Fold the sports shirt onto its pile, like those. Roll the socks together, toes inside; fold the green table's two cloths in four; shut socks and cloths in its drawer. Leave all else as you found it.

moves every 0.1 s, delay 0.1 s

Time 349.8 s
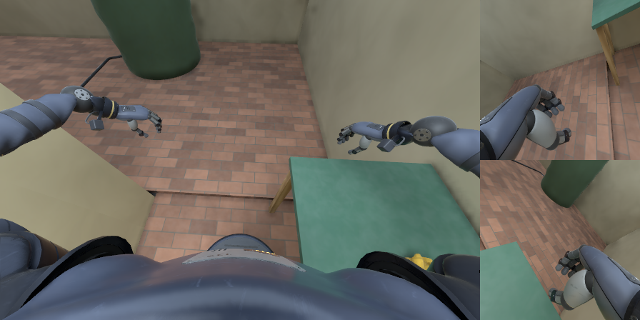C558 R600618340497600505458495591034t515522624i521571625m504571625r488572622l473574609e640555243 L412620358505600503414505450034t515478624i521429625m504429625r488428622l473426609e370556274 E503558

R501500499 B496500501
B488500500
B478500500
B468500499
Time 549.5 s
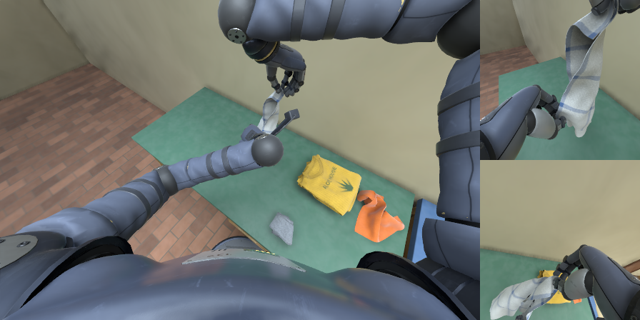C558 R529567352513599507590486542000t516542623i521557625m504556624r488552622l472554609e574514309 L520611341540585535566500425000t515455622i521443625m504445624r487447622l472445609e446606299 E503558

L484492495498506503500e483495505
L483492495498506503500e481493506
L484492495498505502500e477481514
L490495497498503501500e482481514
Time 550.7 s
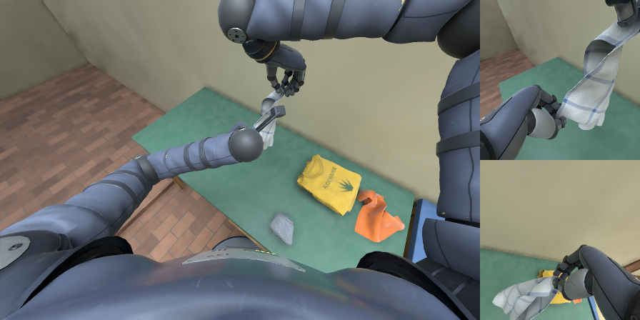C558 R529567352513599507590485542000t516542623i521557625m504556624r488552622l472554609e574514309 L511607338539588527558500418000t515455622i521443625m504445624r487447622l472445609e434600304 E503558

R503503498499486500500 L496498501499506503500
R504504497500484500500 L495498501499507503500
R504504498500483500500 L495498502499507503500
R503504498500482500500e520498493 L495498503499508503500
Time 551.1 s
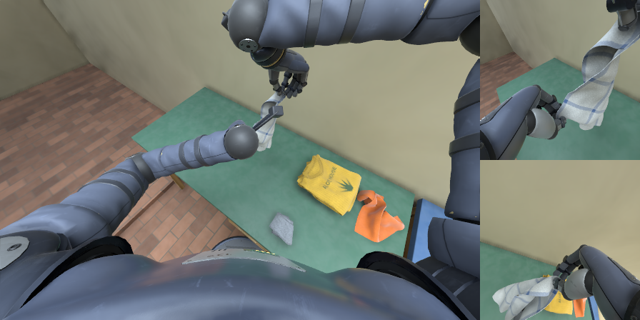C558 R530569351512599508579486559000t516542623i521557625m504556624r488552622l472554609e578513307 L509607338537590523551501414000t515455622i521443625m504445624r487447622l472445609e431598305 E503558

R503504498500482501500e520498492 L495498502499508503500
R504505498500483501500 L495498501499507503500
R504505498500483500500 L495498502499507503500
R504504498500483500500 L496498502498507503500
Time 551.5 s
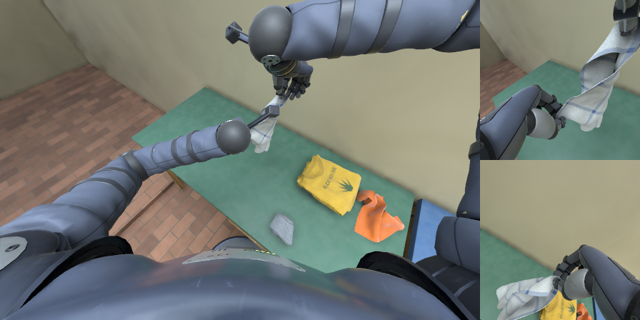C558 R531571351509599511561486578000t516542623i521557625m504556624r488552622l472554609e587513304 L507607339535592517541502409000t515455622i521443625m504445624r487447622l472445609e427596305 E503558

R504504498500483500500 L495498502498507503500
R503504499500482500500 L495499502499507503500
R503505498500482500500 L495499502499507504500
R504504498500483500500 L495498502499507504500
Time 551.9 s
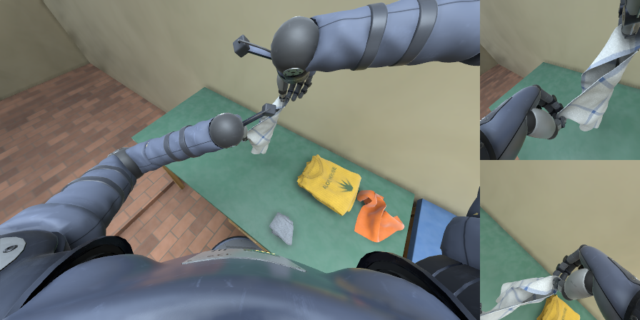C558 R533573350506599513539486591000t516542623i521557625m504556624r488552622l472554609e596515300 L505606340532594512531501405000t515454622i521443625m504445624r487447622l472445609e423594305 E503558

R504504498500483501500e522505487 L495498502499508503500
R504504498500483501500 L495498502499508503500
R504504498500483500500 L495498502499507503500
R503505498500483500500 L495498502499507503500
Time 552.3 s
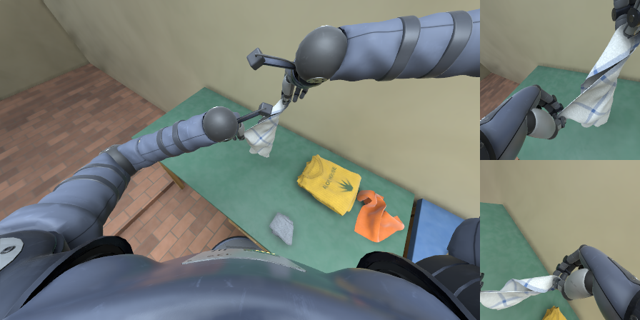C558 R534575350502599514515486598000t516542623i521557625m504556624r488552622l472554609e605518295 L502605340528596507520501402000t515454622i521443625m504445624r487447622l472445609e420591306 E503558

R503505499500482500500 L495499502499507503500
R503507498500483500500 L495498503499509504500
R503510497500483500500 L495496503500510504500e489489502
R502511497499483500500 L494495503501511504500
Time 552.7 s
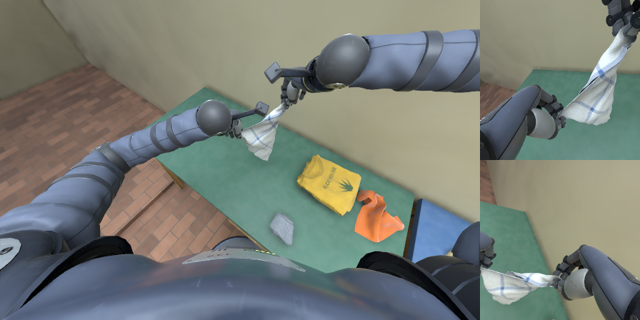C558 R535578349499599514489486598000t516542623i521557625m504556624r488552622l472554609e613522290 L500605341524597502508500400000t515454622i521443625m504445624r487447622l472445609e416589306 E503558

R502511497499484500500 L493495503501511504500
R501512497499484500500e511508490 L494495503501511504500
R501512497499483500500e510507490 L494495504501511504500
R502511498500483500500e509507491 L494495504501511504500
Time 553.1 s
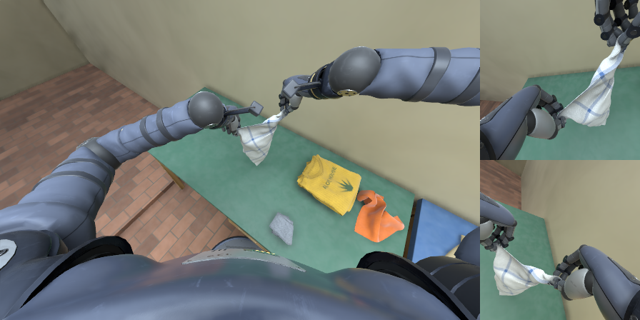C558 R536583347497599512465488593000t516542623i521557625m504556624r488552622l472554609e619527286 L497603343518598500492502400000t515454622i521443625m504445624r487447622l472445609e412584307 E503558

R502511498499484500500 L494495503501511504500
R502511497499484500500 L494496503501511505500
R502512497499483500500 L494496503501511505500
R502512497499483499500 L494495503501511504500
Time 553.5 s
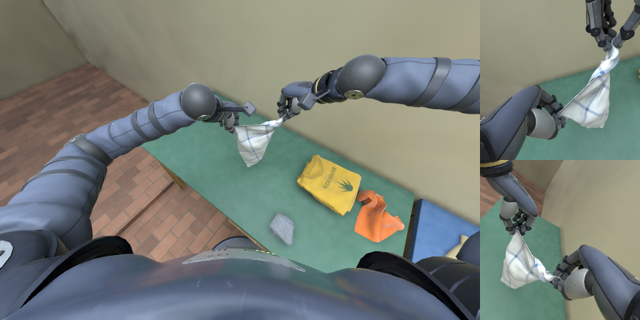C558 R537588346494599510444489582000t516542623i521557625m504556624r488552622l472554609e622530283 L495601344511599499475502403000t515454622i521443625m504445624r487447622l472445609e408581307 E503558

R501511497499483499500 L494495503501511504500
R501511497499483500500 L493495503501511504500
R501512497499483500500 L494495503501511504500
R502511498500484500500 L494495503501511504500
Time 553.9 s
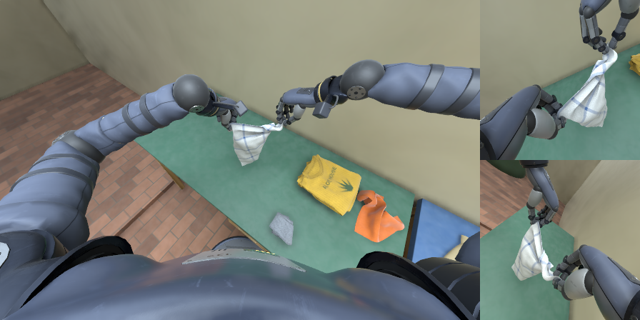C558 R537593345493600506425490565000t516542623i521557625m504557624r488552622l472554609e624533282 L492599345505600500459502409000t515454622i521443625m504445624r487447622l472445609e405578306 E503558

R502511498500485500500 L494496503501510504500
R501507498500490499500 L496498502500506503500
Re499498501 L499499501500502501500
R500500500500499500500t500509497
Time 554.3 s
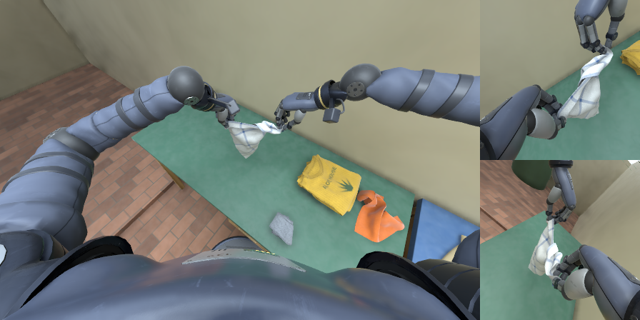C558 R537596344493600505415491551000t516543623i521557625m504557624r488552622l472554609e624537283 L490597346500600500449500414000t515454622i521443625m504445624r487447622l472445609e403575306 E503558

hold
hold
Ri500492497
hold
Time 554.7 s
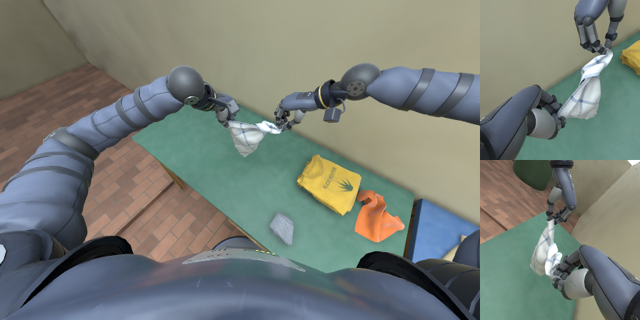C558 R537596344492600505414491551000t516543623i521557626m504557624r488552622l472554609e624536283 L490597347500600500449500414000t515454622i521443625m504445624r487447622l472445609e403575306 E503558

hold
hold
hold
hold
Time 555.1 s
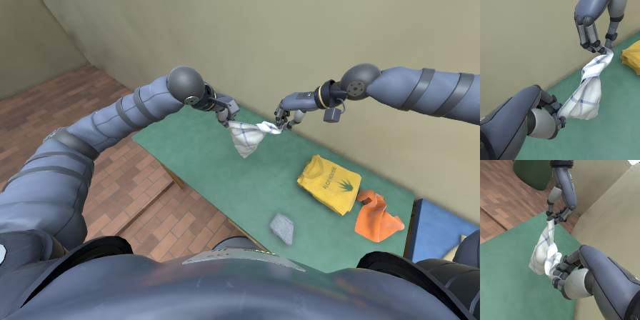C558 R537596344492600505414491551000t517543623i522557625m504557624r488552622l472554609e624536283 L490597347500600500449500414000t515454622i521443625m504445624r487447622l472445609e403575306 E503558

hold
hold
hold
hold
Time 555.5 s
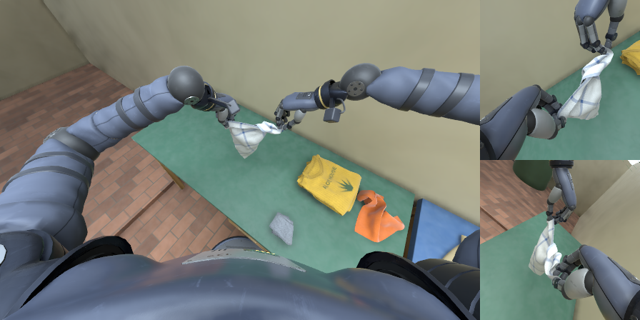C558 R537596344492600505414491551000t517543623i522557625m504557624r488552622l472554609e624536283 L490597347500600500449500414000t515454622i521443625m504445624r487447622l472445609e403575306 E503558

hold
R496505499500502501500 L503491499500497500500
R492511499501505501500 L507482499500493500500
R491514500502506502500 L509478499500492500500
R491514500502505502500 L509479500500492500500
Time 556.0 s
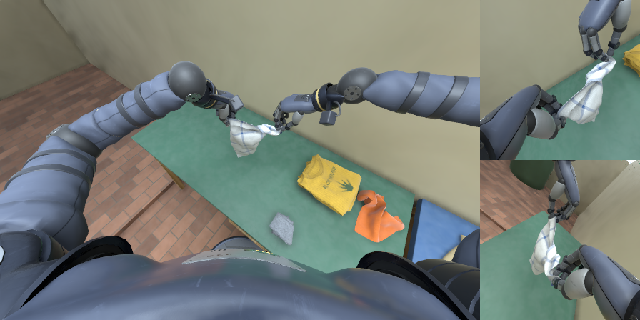C558 R536599344492600505416490554000t517543623i522557625m504557624r488552622l472554609e624536284 L491594346500600500453500412000t515454622i521443625m504445624r487447622l472445609e405573308 E503558

R491514500501505502500 L509479500500491500500
R491513500501506502500 L509479500500491500500e516485512
R491514500502506502500 L508479499500492500500
R491514500502506502500 L508479499500492500500
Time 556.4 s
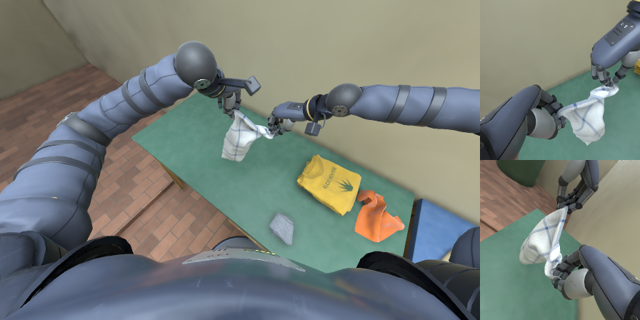C558 R532605344489599508421487560000t517543623i522557625m504557624r488552622l472554609e622538286 L495585346500600500465500406000t515454622i521443625m504445624r487447622l472445609e412569313 E503558

R491514500502506502500 L508478499500492500500e514479510
R492513500501505502500 L508479500500492500500e511473509
R495508500501503501500 L505487500500495501500e507481506
hold
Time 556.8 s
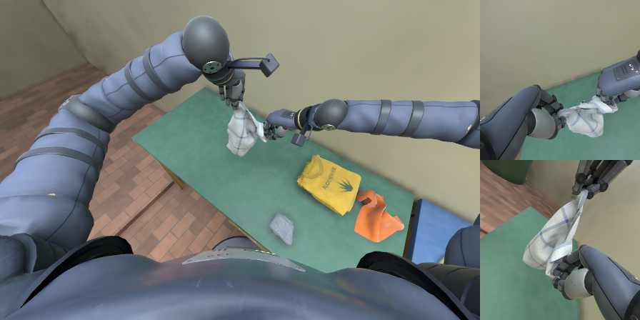C558 R528611345487598511427483566000t516543623i522557625m504557625r488552622l472554609e620544288 L498577346500600500476500403000t515454622i521442625m504445624r487447622l472445609e418560318 E503558

hold
R500500500
hold
hold
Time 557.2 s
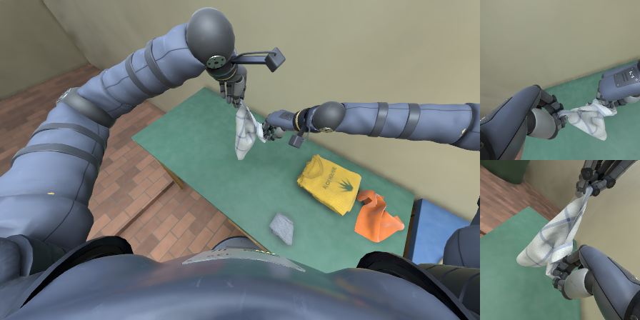C558 R527611345487598512428482567000t516543623i522557625m504557625r488552622l472554609e620545289 L499575346499600500478500403000t515455622i521442625m504445624r487447622l472445609e419558318 E503558

R502502500500501500500t500504498i499495498m500498499r500502500l500502501
R502502500500502499500t499495500i499501499m500502500r500507500l500507501
R502501499500502499500t499490502i499504500m500504501r500508500l500507500
R501500499500502500500t499488502i500506500m500505501r500508500l500508500
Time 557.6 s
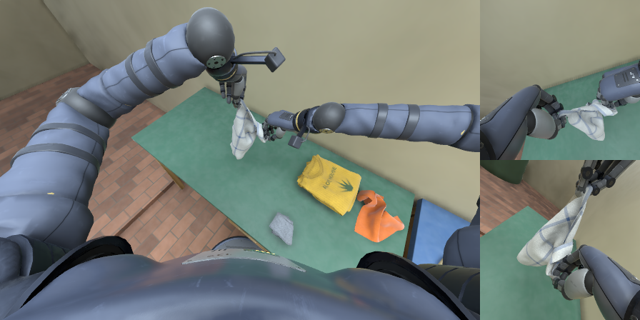C558 R528611345487598513429482568000t516542623i521557625m504557624r488554622l472556610e621545288 L499575346499600500478500403000t515455622i521442625m504445624r487447622l472445609e419558318 E503558

R500500499500502500500t499490502i500507501m500506501r500507500l500507500
R500500499t500494500r500505500
R500499500500502500500t500495500i500504500m500505500r500505500l500505500
R501499500i500503500
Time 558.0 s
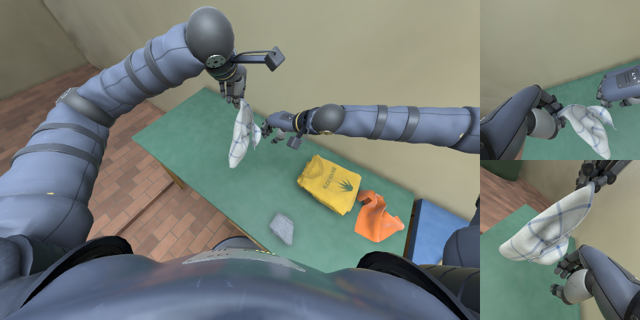C558 R528611344488598513430482570019t515530625i521564625m504564625r488564622l472566610e621546288 L499575346499600500478500403000t515454622i521442625m504445624r487447622l472445609e419558318 E503558

R501500499500502500500t500495500i500505500m500505500r500505500l500505500
R501500499500502500500
R500500499500502500500t500495500i500505500m500505500r500505500l500505500
R501500499499503500500
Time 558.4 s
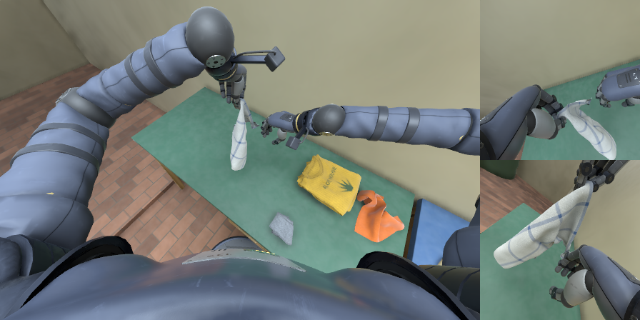C558 R528611344488598513433482572029t515525624i521569625m504569625r488569622l472571610e621547288 L499575346499600500478500403000t515454622i521442625m504445624r487447622l472445609e419558318 E503558

R505502497498508503500
R509503495497512507500
R511504494497513509500
R511504494496514508500
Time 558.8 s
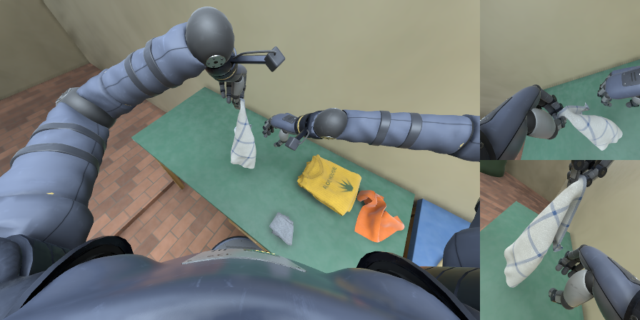C558 R530612343484598512442481579035t515522624i521572625m504572625r488572622l472574609e623550285 L499575346499600500478500403000t515454622i521442625m504445624r487447622l472445609e419558318 E503558

R510505493496514508500
R509504494496514508500e509509486
R510504494496514508500e507507487
R510504494496514508500
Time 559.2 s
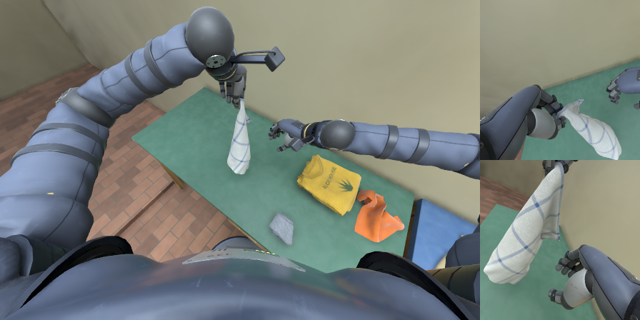C558 R534614340475596510462480590035t515522624i521572625m504572625r488572622l472574609e627555279 L499575346499600500478500403000t515454622i521442625m504445624r487447622l472445609e419558318 E503558

R510505493496514508500
R510504494497514508500
R510505494497514508500
R510505494496514508500
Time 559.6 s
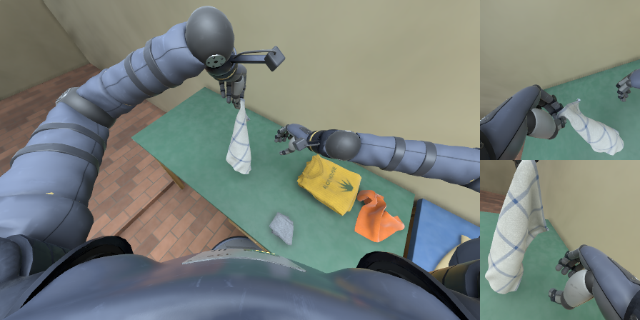C558 R538615338466593511484482597035t515522624i521572625m504572625r488572622l472574609e630559273 L499575346499600500478500403000t515454622i521442625m504445624r487447622l472445609e419558318 E503558

R510505493496514508500
R510504493496514508500
R510504493496514508500
R510505493496513508500
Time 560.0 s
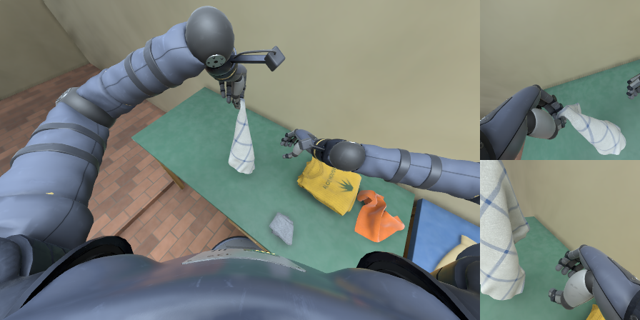C558 R542617335457589514506487599035t515522624i521572625m504572625r488572622l472574609e632562267 L499575346499600500478500403000t515454622i521442625m504445624r487447622l472445609e419558318 E503558

R510505494496513508500
R509505493496514508500
R510504493496514507500
R509504494497513507500
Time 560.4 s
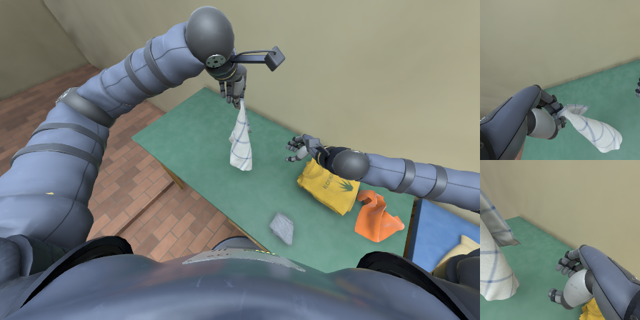C558 R546619332450585519527495596035t515522624i521572625m504572625r488572622l472574609e634564263 L499575346499600500478500403000t515454622i521442625m504445624r487447622l472445609e419558318 E503558

R505503496
hold
R500500500500500500500
hold
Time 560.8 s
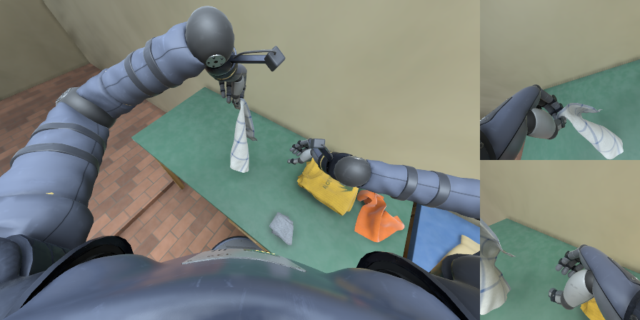C558 R549620331447582523538499592035t515522624i521572625m504572625r488572622l472574609e634565260 L499575346499600500478500403000t515454622i521442625m504445624r487447622l472445609e419558318 E503558

hold
hold
hold
hold
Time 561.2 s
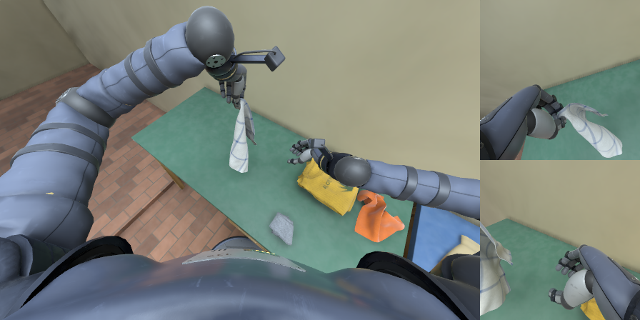C558 R549620331447582523538499592035t515522624i521572625m504572625r488572622l472574609e634565260 L499575346499600500478500403000t515454622i521442625m504445624r487447622l472445609e419558318 E503558

hold
hold
hold
hold
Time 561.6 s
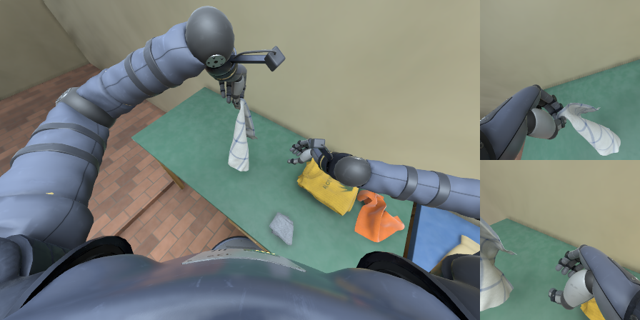C558 R549620331447582523538499592035t515522624i521572625m504572625r488572622l472574609e634565260 L499575346499600500478500403000t515454622i521442625m504445624r487447622l472445609e419558318 E503558

hold
hold
hold
hold
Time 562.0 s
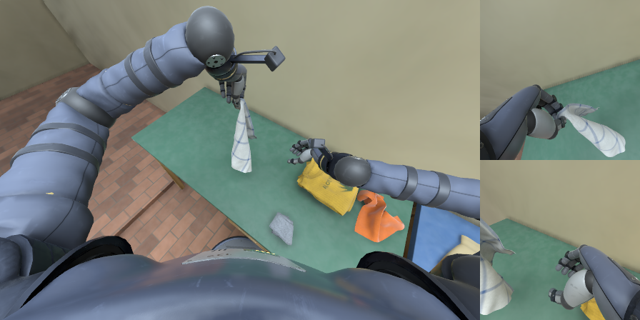C558 R549620331447582523538499592035t515522624i521572625m504572625r488572622l472574609e634565260 L499575346499600500478500403000t515454622i521442625m504445624r487447622l472445609e419558318 E503558

hold
hold
hold
hold
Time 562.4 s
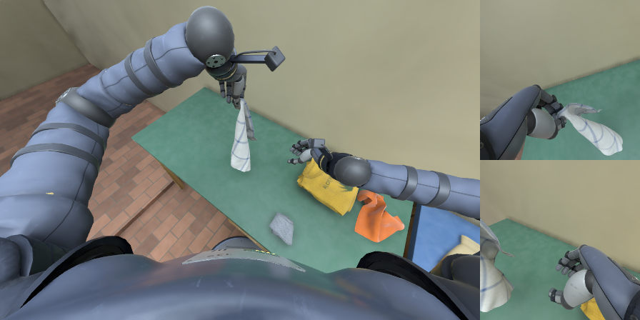C558 R549620331447582523538499592035t515522624i521572625m504572625r488572622l472574609e634565260 L499575346499600500478500403000t515454622i521442625m504445624r487447622l472445609e419558318 E503558

hold
hold
hold
hold
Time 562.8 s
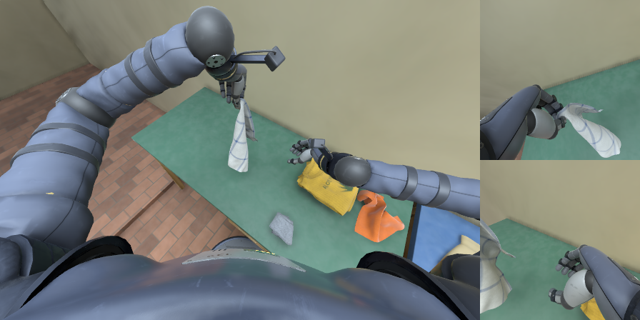C558 R549620331447582523538499592035t515522624i521572625m504572625r488572622l472574609e634565260 L499575346499600500478500403000t515454622i521442625m504445624r487447622l472445609e419558318 E503558

hold
hold
hold
hold
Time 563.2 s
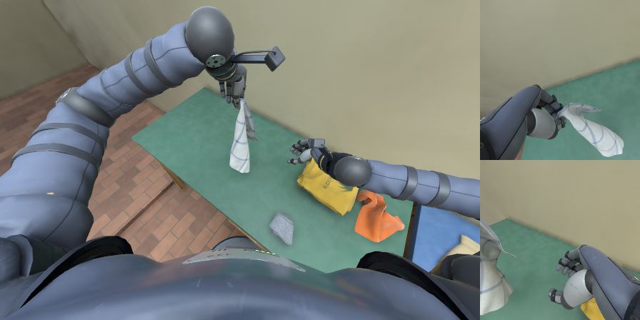C558 R549620331447582523538499592035t515522624i521572625m504572625r488572622l472574609e634565260 L499575346499600500478500403000t515454622i521442625m504445624r487447622l472445609e419558318 E503558

hold
hold
hold
hold
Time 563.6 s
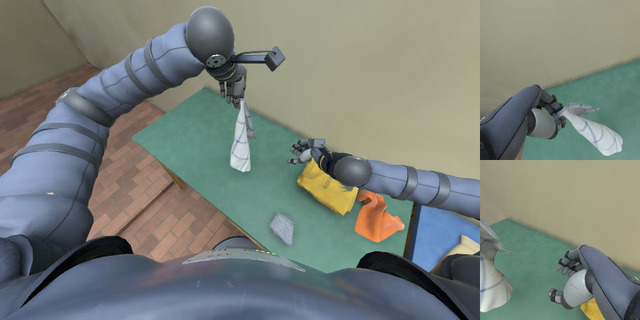C558 R549620331447582523538499592035t515522624i521572625m504572625r488572622l472574609e634565260 L499575346499600500478500403000t515454622i521442625m504445624r487447622l472445609e419558318 E503558

hold
hold
hold
hold
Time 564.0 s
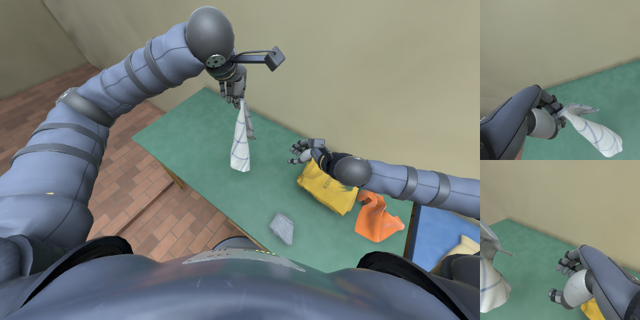C558 R549620331447582523538499592035t515522624i521572625m504572625r488572622l472574609e634565260 L499575346499600500478500403000t515454622i521442625m504445624r487447622l472445609e419558318 E503558

hold
hold
hold
hold
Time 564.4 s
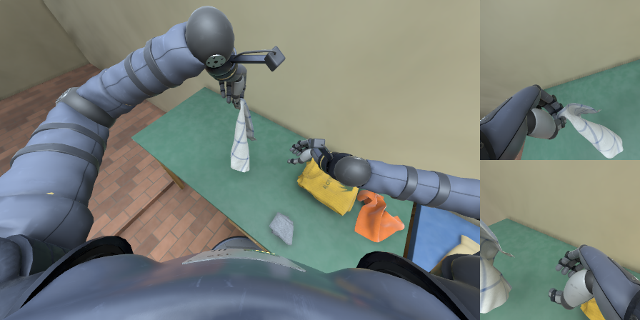C558 R549620331447582523538499592035t515522624i521572625m504572625r488572622l472574609e634565260 L499575346499600500478500403000t515454622i521442625m504445624r487447622l472445609e419558318 E503558

hold
hold
hold
hold
